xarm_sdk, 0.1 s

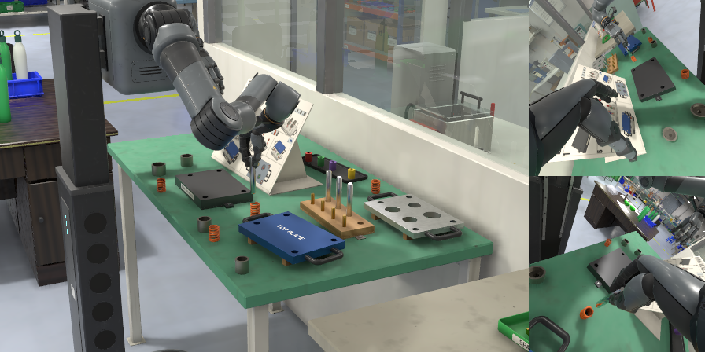R 322 -134 158, -1 2 -100, -29 96 2, 5, tips 16 37 123, 24 57 125, 6 60 124, -14 43 56. L 359 359 254, -1 -1 -100, -26 96 -1, 96, tips 17 13 122, 29 -106 123, 6 -107 125, -18 -107 121. Base. Camera -492 -2001 828, 39 86 -33, 91 -42 -1
right.set_servo_cartesian([321.6, -133.9, 157.5, 178.6, -0.3, -163.1])
right.set_gripper_position(46)
right.move_thumb(16.3, 36.9, 123.5)
right.move_index(24.4, 57.0, 124.9)
right.move_middle(5.6, 60.3, 124.2)
right.move_ring(-13.6, 43.1, 56.2)
left.set_servo_cartesian([359.5, 358.8, 253.5, -179.5, -0.6, -164.7])
left.set_gripper_position(850)
left.move_thumb(16.9, 12.7, 122.0)
left.move_index(29.1, -106.0, 123.5)
left.move_middle(5.6, -106.9, 124.6)
left.move_ring(-18.0, -107.0, 121.0)
base.move(0.0, 0.0, 0.0)

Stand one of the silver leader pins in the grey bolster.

right.set_servo_cartesian([287.8, -97.4, 154.4, 178.3, 0.0, -153.6])
right.set_gripper_position(0)
right.move_thumb(20.3, 61.7, 113.4)
right.move_index(23.4, 43.4, 119.7)
right.move_middle(5.6, 47.5, 118.3)
right.move_ring(-13.4, 43.2, 56.2)
left.set_servo_cartesian([359.5, 358.9, 253.4, -179.5, -0.6, -164.7])
